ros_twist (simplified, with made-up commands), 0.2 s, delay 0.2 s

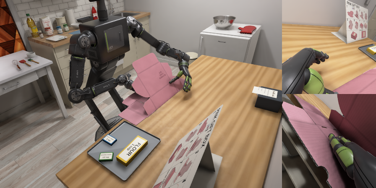R 365 -15 793, 30 17 -94, 80 49 35, 30, tips 56 104 74, 27 144 97, 4 154 101, -18 145 98, -40 123 85. L 547 53 916, -16 -79 -60, -97 25 -7, 96, tips 20 12 121, 21 -106 124, 4 -106 125, -13 -107 122, -28 -104 102. Base. Camera 1023 -828 1519, -56 62 -55, 78 63 -7

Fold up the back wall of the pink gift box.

right_twist: {linear: {x: 0.000, y: 0.000, z: 0.000}, angular: {x: 0.00, y: 0.00, z: 0.00}}
right_gripper: {position: 0.015}
right_thumb: {thumb_x: 0.000, thumb_y: 0.000, thumb_z: 0.000}
right_index: {index_x: 0.000, index_y: 0.000, index_z: 0.000}
right_middle: {middle_x: 0.000, middle_y: 0.000, middle_z: 0.000}
right_ring: {ring_x: 0.000, ring_y: 0.000, ring_z: 0.000}
right_little: {little_x: 0.000, little_y: 0.000, little_z: 0.000}
left_twist: {linear: {x: -0.031, y: -0.009, z: -0.040}, angular: {x: 0.50, y: -0.23, z: 0.03}}
left_gripper: {position: 0.091}
left_thumb: {thumb_x: 0.002, thumb_y: -0.004, thumb_z: -0.002}
left_index: {index_x: 0.000, index_y: 0.000, index_z: 0.000}
left_middle: {middle_x: 0.000, middle_y: 0.000, middle_z: 0.000}
left_ring: {ring_x: 0.000, ring_y: 0.000, ring_z: 0.000}
left_little: {little_x: 0.000, little_y: 0.000, little_z: 0.000}
cmd_vel: {linear: {x: 0.000, y: 0.000}, angular: {z: 0.00}}
